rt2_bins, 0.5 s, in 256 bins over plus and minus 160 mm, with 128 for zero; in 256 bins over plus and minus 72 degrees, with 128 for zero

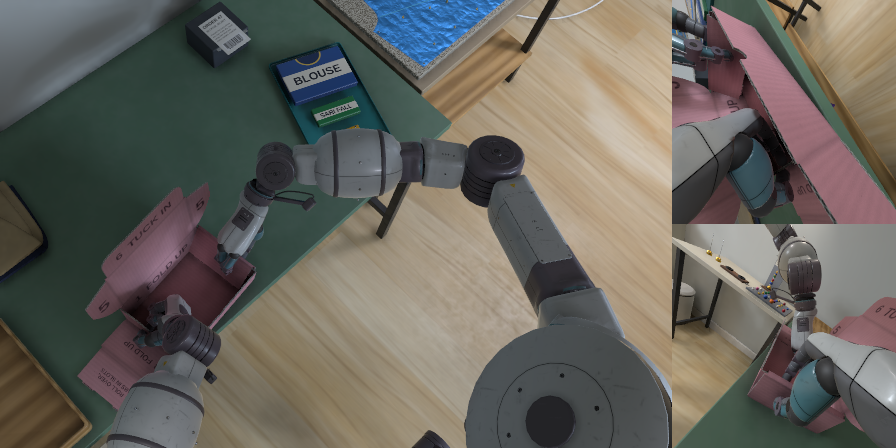R 723 -19 58, -2 17 -98, -12 98 17, 12, tips 22 38 152, 23 86 154, 9 54 88. L 755 223 15, 49 58 -65, -45 81 39, 0, tips 22 -39 135, 29 -61 132, 9 -56 79. Base. Camera 312 320 1509, 20 -35 -91, -71 -70 11

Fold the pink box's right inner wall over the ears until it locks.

0 128 128 128 128 128 128 241 128 130 128 128 125 128 128 128 128 128 128 128 128 128 128 255 128 128 128 128 128 128 128 128 128 128 128 128
